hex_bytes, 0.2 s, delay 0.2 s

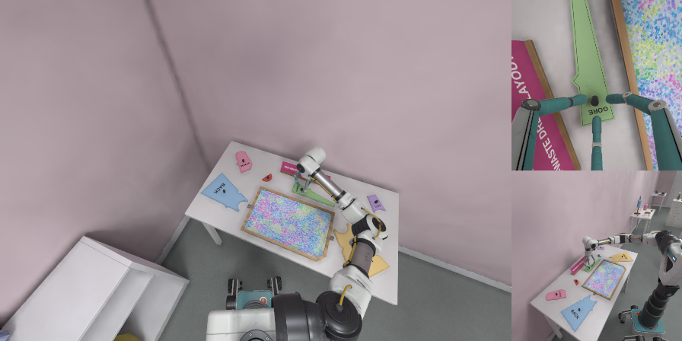R 270 1012 561, 0 100 0, -93 0 -38, 34, tips 0 -24 200, 20 12 200, -20 12 199. Base. Camera 1062, 0 83 56, 100 0 0

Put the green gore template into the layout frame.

7F37F889F8037F3800FA380084D7E07967C47D38697CA7D9800800800
